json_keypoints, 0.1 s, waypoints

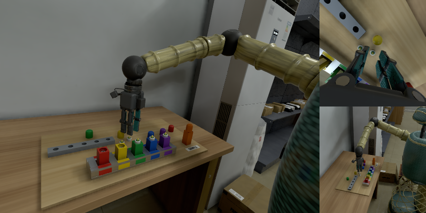R 654 129 69, 0 0 -100, 40 -92 0, 30. Camera 162 448 355, 69 -65 -30, -65 -75 13
{"arm": {"points": [653.8, 129.1, 188.7, 643.8, 151.5, 68.5, 664.0, 105.5, 68.8]}}

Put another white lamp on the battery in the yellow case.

{"arm": {"points": [654.0, 129.2, 181.5, 645.0, 149.3, 61.4, 663.2, 107.9, 61.6]}}
